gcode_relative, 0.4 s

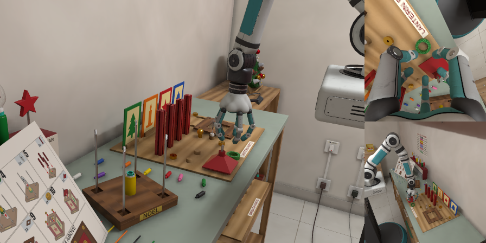R 415 -79 95, 0 4 -100, 3 100 4, 59, tips 0 -38 146, 36 -12 147, 22 30 147, -22 30 147, -36 -12 147. Base. Camera 145 988 526, 37 -87 -34, -91 -41 6

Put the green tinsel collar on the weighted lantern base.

G91 G1 X-8.0 Y-17.5 Z-33.2 A0.0 B0.0 C0.0 S58.9
